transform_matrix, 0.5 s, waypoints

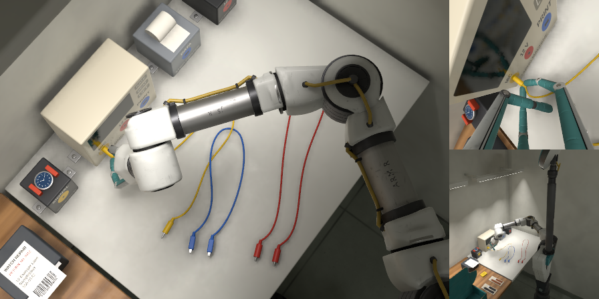R 703 -163 887, 50 -3 -87, -87 4 -50, 33, tips 0 54 154, 8 1 197, -7 1 197. Base. Camera 289 23 2263, 16 -23 -96, -82 -57 0
matrix: -0.051 -0.866 0.497 0.703 -0.999 0.044 -0.027 -0.163 0.001 -0.497 -0.868 0.887; gripper: 0.033; thumb: 0.000 0.054 0.154; index: 0.008 0.001 0.197; middle: -0.007 0.001 0.197
base: 0.000 0.000 0.000

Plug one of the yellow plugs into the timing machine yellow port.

matrix: -0.051 -0.866 0.498 0.700 -0.999 0.044 -0.027 -0.162 0.001 -0.499 -0.867 0.889; gripper: 0.041; thumb: 0.000 0.053 0.155; index: -0.011 -0.005 0.189; middle: 0.012 -0.005 0.188
